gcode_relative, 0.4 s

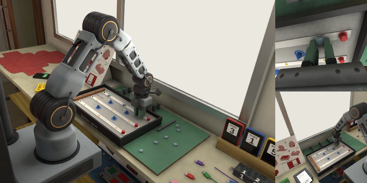R 487 13 57, 0 0 -100, 0 -100 0, 17. Base. Camera -227 -667 698, 63 62 -47, 72 -69 6

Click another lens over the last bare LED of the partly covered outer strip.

G91 G1 X0.2 Y-0.1 Z-12.9 A0.0 B0.0 C0.0 S0.0
